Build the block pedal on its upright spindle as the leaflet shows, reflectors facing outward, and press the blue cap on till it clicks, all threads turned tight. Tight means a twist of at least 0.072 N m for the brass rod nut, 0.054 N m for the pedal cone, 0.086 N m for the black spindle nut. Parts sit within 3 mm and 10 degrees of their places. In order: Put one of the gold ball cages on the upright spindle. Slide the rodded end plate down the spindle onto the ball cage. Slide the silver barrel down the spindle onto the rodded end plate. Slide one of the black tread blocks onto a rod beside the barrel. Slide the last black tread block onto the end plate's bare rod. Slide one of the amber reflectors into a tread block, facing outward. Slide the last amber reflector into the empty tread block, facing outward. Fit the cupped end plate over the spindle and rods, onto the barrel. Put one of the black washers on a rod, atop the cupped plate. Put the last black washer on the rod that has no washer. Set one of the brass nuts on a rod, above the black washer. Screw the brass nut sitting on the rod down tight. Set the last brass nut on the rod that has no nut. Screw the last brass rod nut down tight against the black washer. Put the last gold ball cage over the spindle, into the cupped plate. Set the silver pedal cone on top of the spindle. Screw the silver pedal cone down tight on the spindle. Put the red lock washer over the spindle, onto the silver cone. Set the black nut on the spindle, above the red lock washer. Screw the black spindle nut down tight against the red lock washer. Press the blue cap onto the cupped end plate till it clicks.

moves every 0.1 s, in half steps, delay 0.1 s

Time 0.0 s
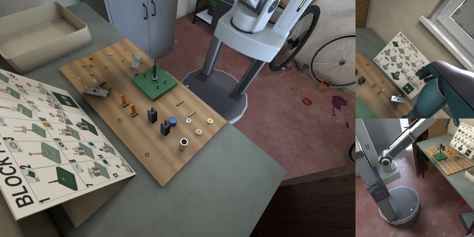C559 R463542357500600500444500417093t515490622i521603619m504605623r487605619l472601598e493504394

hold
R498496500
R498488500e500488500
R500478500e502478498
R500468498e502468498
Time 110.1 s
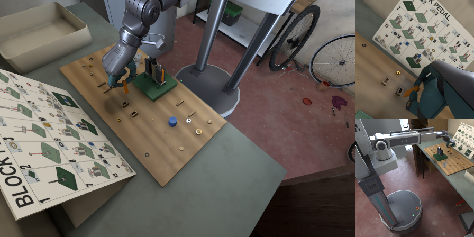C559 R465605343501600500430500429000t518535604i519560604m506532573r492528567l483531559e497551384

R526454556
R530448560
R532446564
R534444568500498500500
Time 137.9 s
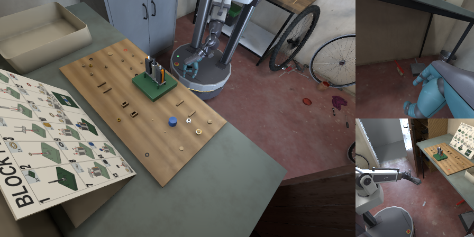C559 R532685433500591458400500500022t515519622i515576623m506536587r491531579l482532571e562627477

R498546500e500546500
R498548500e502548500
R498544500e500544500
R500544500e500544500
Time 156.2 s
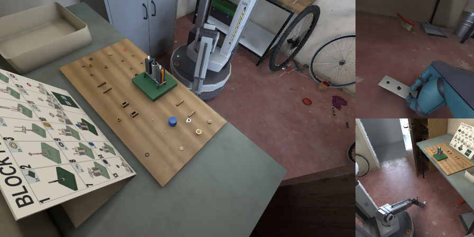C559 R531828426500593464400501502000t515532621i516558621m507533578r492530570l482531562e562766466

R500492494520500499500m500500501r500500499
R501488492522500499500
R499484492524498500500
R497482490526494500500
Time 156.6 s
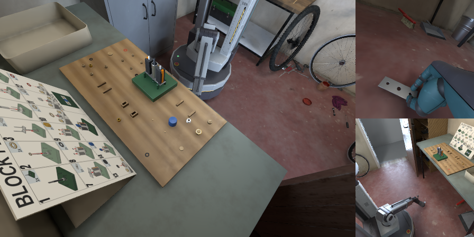C559 R531826425500598478400500502000t515532621i516558621m507533578r492530570l483531562e562762458

R493482490530490498500
R491480489530486500500
R491480489532482502500
R491482487532480502500
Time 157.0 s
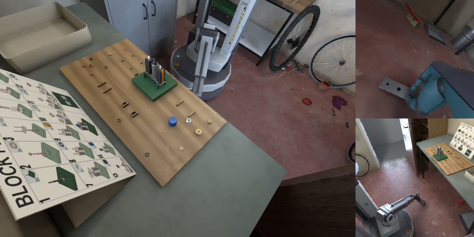C559 R530822424501600500400501494000t515532621i516558621m507533578r492530570l483531562e560758449

R491484487530480502500
R491484485530480504500
R493486486530478506500
R493486484530478508500
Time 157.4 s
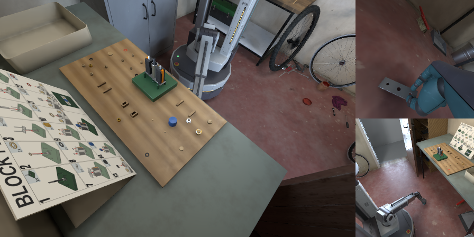C559 R528818422497597522402502479000t515532621i516558621m507533578r492530570l483531562e559756441

R495486482530476508500
R499488482528476508500
R501490484529474510500
R501492484529476512500
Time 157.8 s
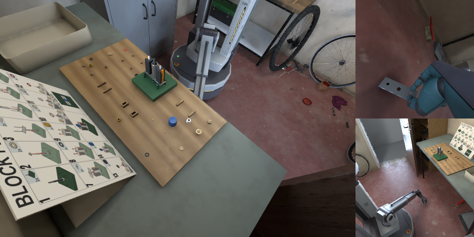C559 R527815419485590541407502462000t515532621i516558621m507533578r492530570l483531562e562757433

R503492482527476514500
R507492482525474516500
R509494485525474516500
R511496485525476516500
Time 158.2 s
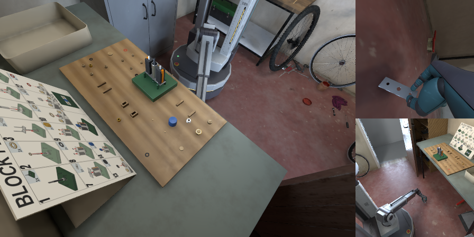C559 R527813416467578554416502446000t515532621i516558621m507533578r492530570l483531562e568760428

R513498485525476518500
R515500487525476520500
R517502489523478520500
R517502489523480522500
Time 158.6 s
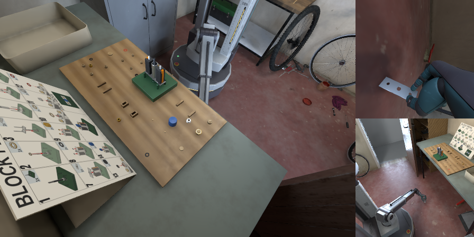C559 R529812413448562559426502433000t515532621i516558621m507533578r492530570l483531562e576766425

R519502489521480521500
R519504491519480521500
R518504493517482519500
R516504495517486519500
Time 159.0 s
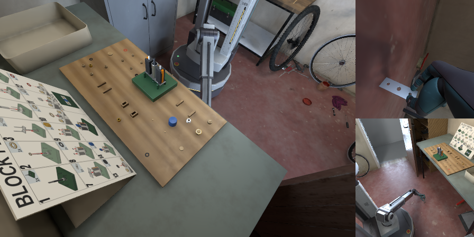C559 R533812411431543558436502423000t515532621i516558621m507533578r492530570l483531562e583774426

R514504497513490517500
R510504497511492515500
R508504497509494511500
R506504498505496508500
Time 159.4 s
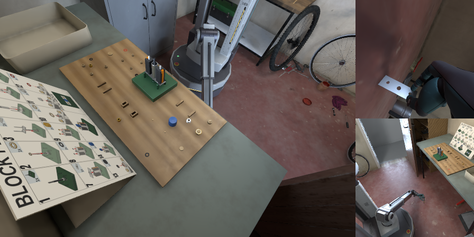C559 R535812410423529556442502419000t515532621i516558621m507533578r492530570l483531562e588780426

R504502498
hold
hold
R500500500
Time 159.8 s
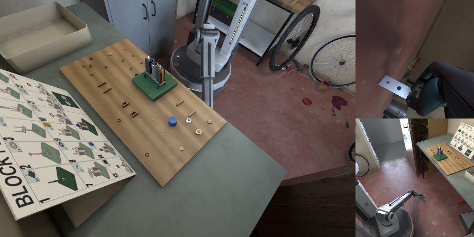C559 R536812410421526556443502418000t515532621i516558621m507533578r492530570l483531562e589781426

R502500498
R506500496
R508502495502498500500
R509502493
R510502493500500500500
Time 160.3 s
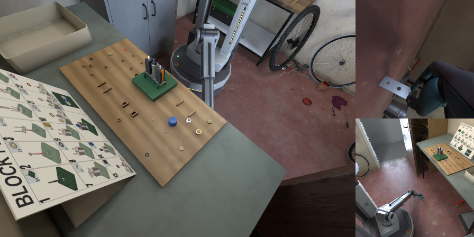C559 R537813409421525555443502418000t515532621i516558621m507533578r492530570l483531562e590782425

R510502493
R510502493
R510500493
R508500495
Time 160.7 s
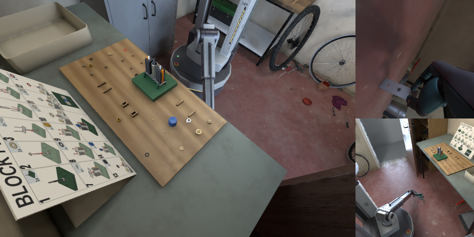C559 R539813407421526555443502418000t515532621i516558621m507533578r492530570l483531562e592782423

R506502496
R504502496
hold
R500500500
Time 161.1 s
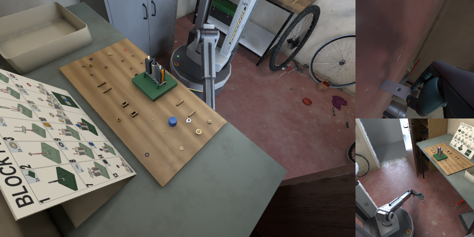C559 R541813406421526555443502418000t515532621i516558621m507533578r492530570l483531562e593782423

hold
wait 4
R502500500
hold
hold
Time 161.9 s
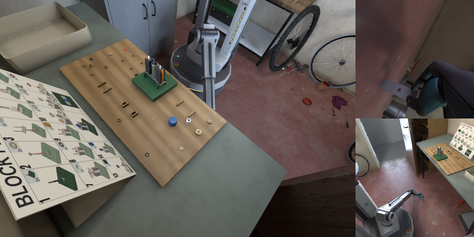C559 R541813406421526555443502418000t515532621i516558621m507533578r492530570l483531562e593782423

hold
R502500498
R504500496500500498500
R506502494498500496500
R509502493
R510504493496500496500
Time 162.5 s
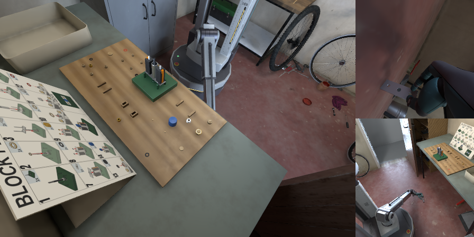C559 R542813406421527555443502418000t515532621i516558621m507533578r492530570l483531562e594782422

R513506491497500492500
R515506489495500490500
R517508489493500490500
R517508489493500488500
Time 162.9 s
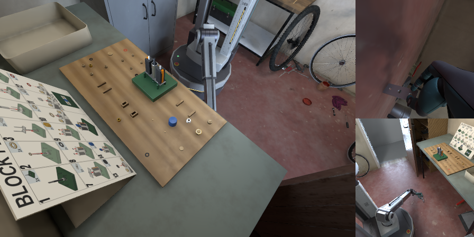C559 R545815404423533554443503418000t515532621i516558621m507533578r492530570l483531562e596780421

R515510491493500486500
R511510491491500485500
R509512493491500485500
R508512495491500485500
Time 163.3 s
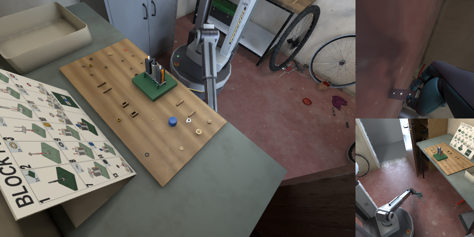C559 R548818401427544552444503418000t515532621i516558621m507533578r492530570l483531562e596778420

R508512495491500483500
R506512496491500483500i500498500
R504514498491500485500
R502514498491500485500t500502500i500499500
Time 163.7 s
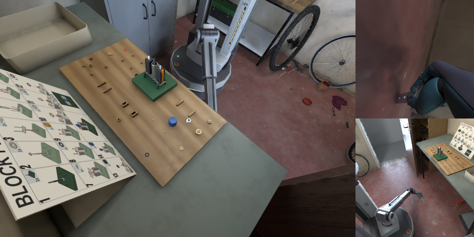C559 R550821400432555549444504417000t515535621i517556621m507533578r492530570l483531562e595776421

R500508498495500490500t500504500i501496499m500500499
Rt500506499i501494498m500500498r500500497l501500500
Rt500506499i501494498m500500497r500500496l501500499
Rt500505499i501495498m500500497l501500498
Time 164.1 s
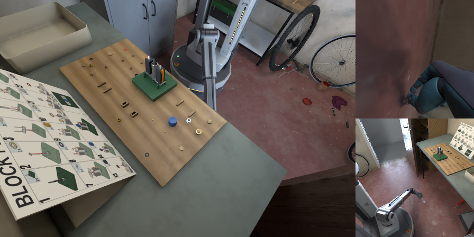C559 R550822400435560547444505417000t516539620i517552620m507533577r492530570l483531562e593775422

R500500500t500502500i500499500r500500496
R500502500t499497501i499504501m500501505r500500503l500500505
R502504498t499500501i499501500m499503512r499502510l499501511
R504506498498498498500t499502501i500499500
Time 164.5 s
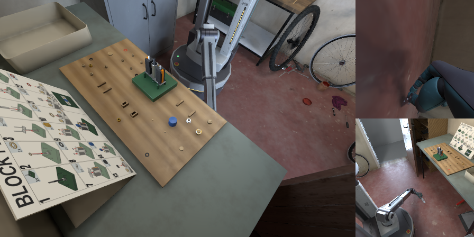C559 R550823400435560547444505417000t516539621i517554620m507534577r492530570l483531562e594775422

R506510498496498496500
R506512496496498496500t500504500i500499500
R504512496496498498500t500503499
R504510496494498498500t500506498i500496499m501499498r500499497l501500498
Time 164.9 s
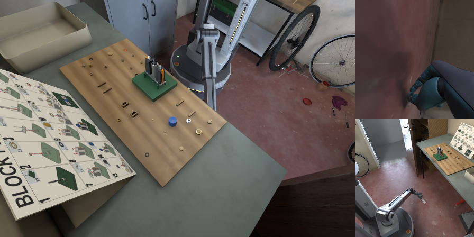C559 R551825399436562545446504416000t515540622i517553620m506536586r491532578l482532570e594777422

R506510496494498496500t500506498i501496499m501499497
R506510496t500501499i500501500
R504508498498498498500t500489500i499513502m500499500r500500499l500500501
R502504498498498498500t500478500i498524503m500500502r500500501l500501502
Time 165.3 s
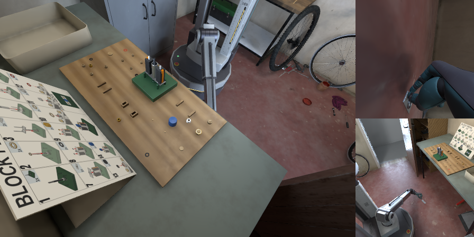C559 R552827398437565542447503416000t516540622i517553620m507536584r491531576l482531568e594778423

R502502498t499477500i498524502r500500502
Rm500501502l500501502
hold
hold
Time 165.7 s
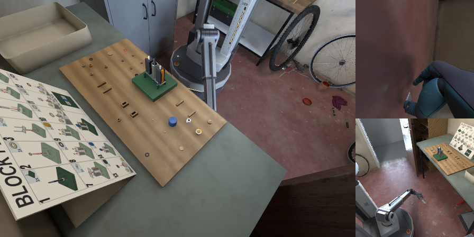C559 R553828398437565541447503415024t515517622i515578623m507536586r491531578l482532570e594778423

R504500498
R506500494
R510500493
R513500491
